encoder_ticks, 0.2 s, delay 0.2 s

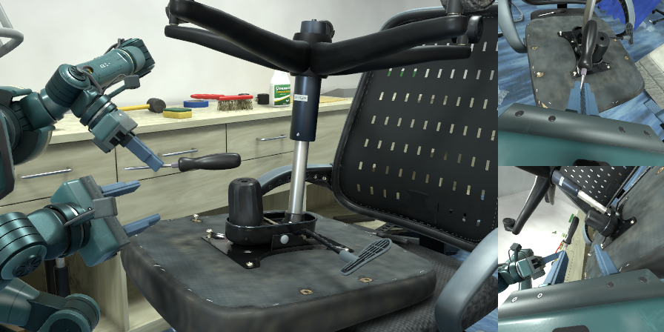R joints 14 28 6 123 -87 62 12, 454 -150 770, 47 88 -3, 57 -33 -76, 50. L joints 119 19 -95 122 72 -94 -69, 431 30 794, 71 8 -70, 14 -99 3, 5. Torso joints 63. Camera 667 -841 988, -7 97 -22, 100 7 -1
2202,2369,2116,3443,1064,2755,2189,50,3403,2261,967,3432,2870,980,1259,5,63

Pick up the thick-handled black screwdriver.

2299,2343,2024,3441,955,2714,2510,50,3365,2356,981,3485,2750,1130,1061,0,61
